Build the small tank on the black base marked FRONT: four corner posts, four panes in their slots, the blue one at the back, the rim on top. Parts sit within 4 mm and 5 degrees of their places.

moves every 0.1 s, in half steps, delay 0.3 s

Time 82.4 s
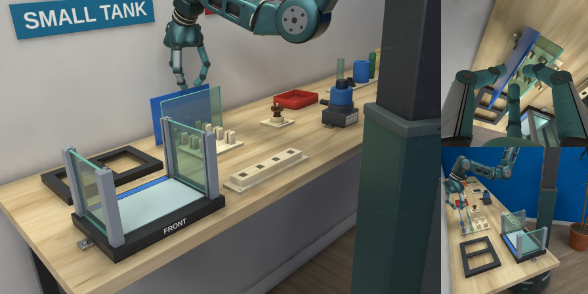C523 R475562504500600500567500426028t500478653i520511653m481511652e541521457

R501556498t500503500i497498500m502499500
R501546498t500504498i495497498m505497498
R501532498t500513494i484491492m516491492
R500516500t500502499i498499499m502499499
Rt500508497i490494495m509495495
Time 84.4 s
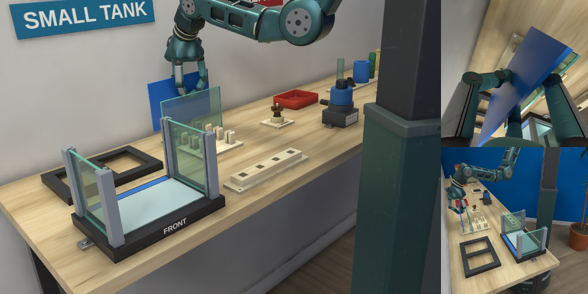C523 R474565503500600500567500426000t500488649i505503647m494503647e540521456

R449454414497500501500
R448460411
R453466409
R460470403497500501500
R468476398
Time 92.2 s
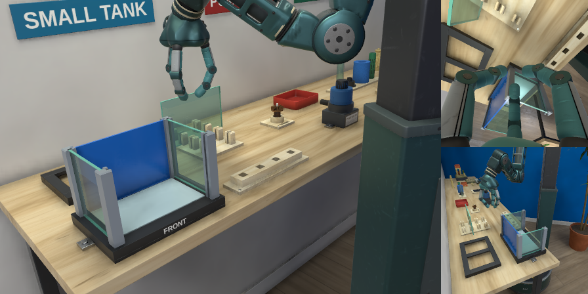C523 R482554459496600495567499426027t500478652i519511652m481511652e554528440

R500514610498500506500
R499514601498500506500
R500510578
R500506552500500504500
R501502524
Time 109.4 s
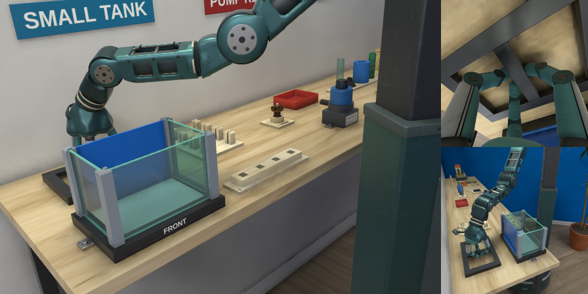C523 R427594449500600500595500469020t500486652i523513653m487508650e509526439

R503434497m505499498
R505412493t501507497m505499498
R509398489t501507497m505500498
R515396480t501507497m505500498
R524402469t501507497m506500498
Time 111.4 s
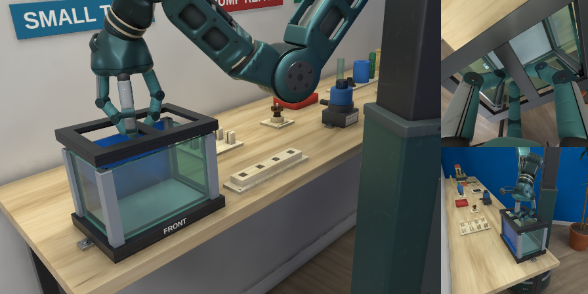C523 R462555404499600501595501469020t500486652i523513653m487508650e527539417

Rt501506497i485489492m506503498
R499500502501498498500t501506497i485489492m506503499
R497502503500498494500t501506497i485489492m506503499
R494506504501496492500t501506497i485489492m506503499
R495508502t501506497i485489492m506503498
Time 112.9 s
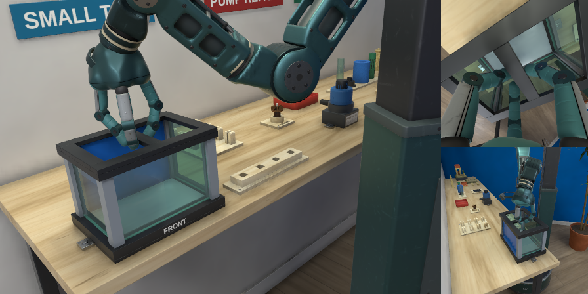C523 R461560404504600501596496471020t500486652i523513653m487508650e526539417

Rt501506497i485488492m506504498
Rt501504498i488491494m504502499
Rt500501499i496497498m502501500
Rt500499500i501500500m499500500
Rt500499500m499501500
Rt500498500i501501500m498501500
Rt500497500i501501500m497502500
Rt500492500i504502500m494504501
Rt500484501i509505500m488507502
Rt500484501m488507502
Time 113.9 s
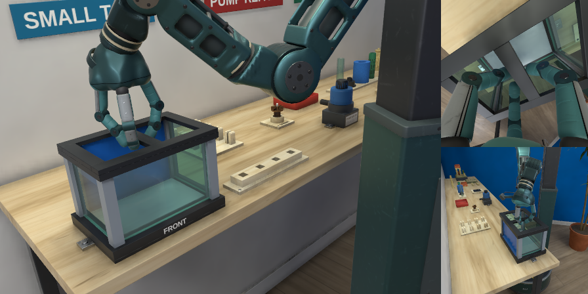C523 R461560404504600501596496471026t500484652i526515653m485509650e526539418

R500500500i505503499
Ri500500499m495503501
Ri498499500
Ri497498500
hold
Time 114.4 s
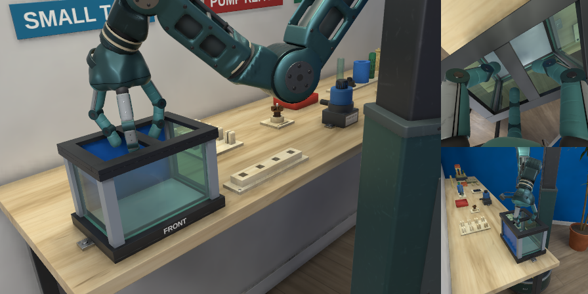C523 R461560404504600501596496471053t500466653i533519652m472516652e526539418

R500496500
R500486500
R500470500t500497500i501501500m497502500
R500450500t500492500i506504500m492504500
R500434500t500487500i511506500m488507500
R500426500i510506500
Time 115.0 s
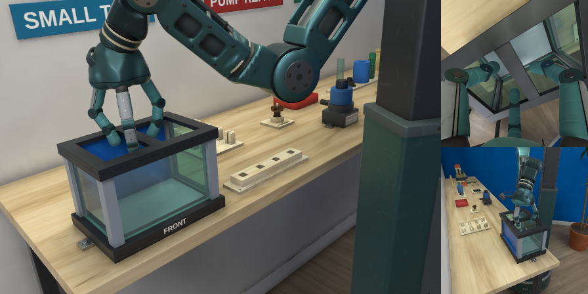C523 R461558404504600501596496471052t500465653i530518652m471517652e525538417

R500428500
R500444500
R502462501502500501500
R502482501
R500492500500500500500
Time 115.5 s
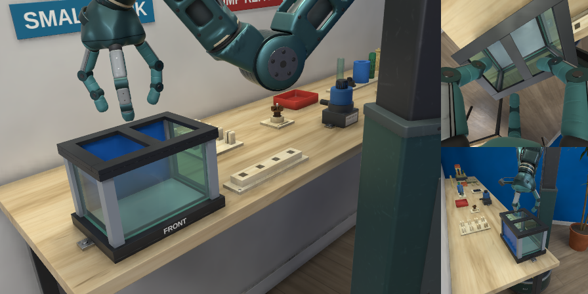C523 R461541404504600501596497471078t500452653i541524652m459524653e517530414

hold
hold
hold
hold
hold
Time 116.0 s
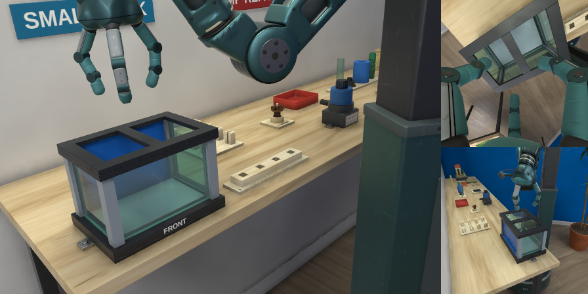C523 R461538404503600501596497471079t500452653i542524652m459524652e516529414

hold
hold
hold
hold
hold
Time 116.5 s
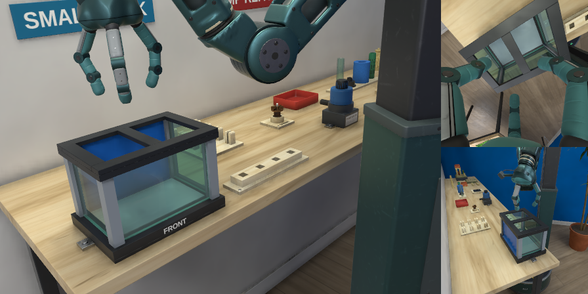C523 R461538404503600501596497471079t500452653i542524652m459524652e516529414

hold
hold
hold
hold
hold
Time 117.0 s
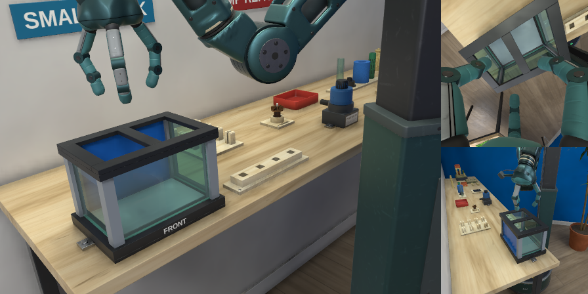C523 R461538404504600501596497471079t500452653i542524652m459524652e516529414

done
